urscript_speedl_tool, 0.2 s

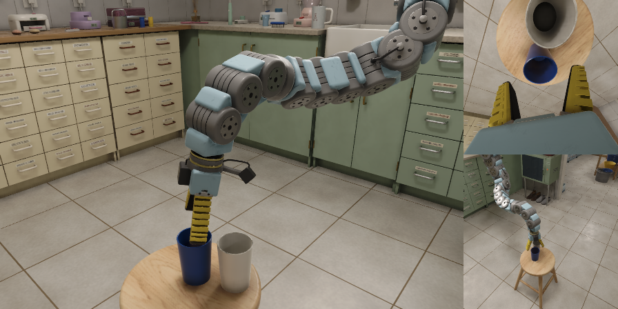R -79 409 607, -20 98 -4, 19 0 -98, 92. Camera 986, 0 39 92, 100 1 0

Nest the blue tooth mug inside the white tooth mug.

speedl(in_tool([0.003, 0.007, 0.080, 0.00, 0.00, 0.00]), a=5)
rq_move(0)
